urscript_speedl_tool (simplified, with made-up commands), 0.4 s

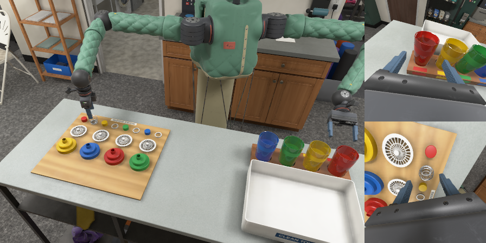R -479 897 1053, 0 100 0, -17 0 99, 69. L 736 833 819, -24 34 -91, -97 0 25, 92. Base. Camera 987, 1 67 74, 100 -1 0

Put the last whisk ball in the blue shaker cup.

right: speedl(in_tool([0.007, 0.001, 0.007, 0.00, 0.00, 0.00]), a=5)
right: rq_move(94)
left: speedl(in_tool([0.000, 0.000, 0.001, 0.00, 0.00, 0.00]), a=5)
left: rq_move(42)
set_base([0.000, 0.000, 0.000])
